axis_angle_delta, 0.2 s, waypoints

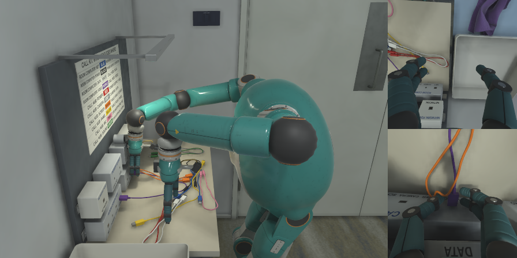R 550 -35 48, 8 4 -100, -16 99 3, 28, tips 0 -23 146, 12 22 147, -12 22 147. L 362 377 182, 4 0 -100, 1 100 0, 97, tips 0 56 148, 12 -58 149, -12 -58 149. Base. Camera 284 1058 682, 1 -93 -38, -100 -1 -1

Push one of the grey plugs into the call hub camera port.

right position: 0.1 0.0 0.0; gripper: 2.8; thumb: 0.0 0.0 0.0; index: 0.0 0.0 0.0; middle: 0.0 0.0 0.0
left position: 0.0 0.0 0.0; gripper: 12.6; thumb: 0.0 1.9 -0.3; index: 0.0 -1.5 -0.2; middle: 0.0 -1.6 -0.2
base: 0.0 0.0 0.0
